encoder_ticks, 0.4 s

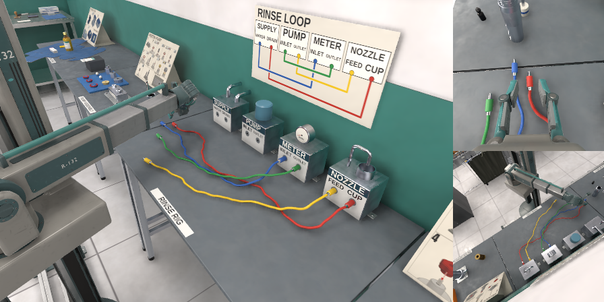R joints -95 89 143 139 40 -74 -73, -156 787 81, -64 21 -74, 32 95 -1, 38. Torso joints 619. Base. Camera 800 -63 726, -50 66 -56, 79 61 0
972,3063,143,139,2509,1202,1217,38,619,0,0,2048

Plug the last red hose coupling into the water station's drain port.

958,3055,146,143,2509,1219,1222,38,619,0,0,2048
